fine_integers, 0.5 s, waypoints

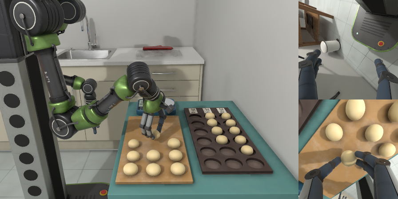R 441 -287 914, 0 0 -100, -68 -73 0, 32, tips 0 -25 145, 12 24 146, -12 25 146. L 147 129 713, 16 -63 -76, -19 74 -65, 126, tips 0 75 145, 12 -74 147, -12 -74 147. Base. Camera 383 -1051 1351, 5 93 -38, 100 -6 -2
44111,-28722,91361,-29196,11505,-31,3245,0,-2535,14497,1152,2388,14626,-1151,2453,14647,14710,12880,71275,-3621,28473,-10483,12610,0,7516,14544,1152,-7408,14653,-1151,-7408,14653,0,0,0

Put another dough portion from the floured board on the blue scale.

46181,-17326,93496,-29481,10869,-28,1556,0,-1699,14313,1152,1713,14421,-1151,1683,14458,14726,12889,71269,-3628,28483,-10485,12610,0,7519,14542,1151,-7410,14652,-1151,-7410,14652,5,11,1
